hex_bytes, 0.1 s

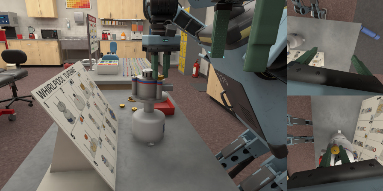R 56 126 584, 1 100 0, -91 1 -41, 26. L 124 27 260, 0 100 0, -4 0 -100, 110. Base. Camera 375, 0 32 95, 100 -1 0

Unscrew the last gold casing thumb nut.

8047FA7FF7FA7F758ADE8800800800800800800000800800800
